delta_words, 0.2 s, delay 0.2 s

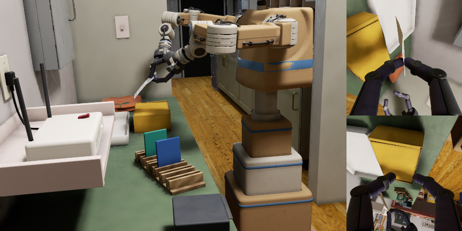R -72 303 1738, -15 83 -54, 98 21 6, 29, tips 0 -23 146, 0 23 147. L -96 259 1506, -77 52 37, -57 -82 -4, 0, tips 0 7 145, 0 -6 146. Base. Camera 484, -2 27 96, 100 6 0

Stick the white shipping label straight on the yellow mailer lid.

R left 8 down 6 near 6 tipright 1t500500500i500500500 L left 2 down 8 away 26t500495498i500507498 B500500500
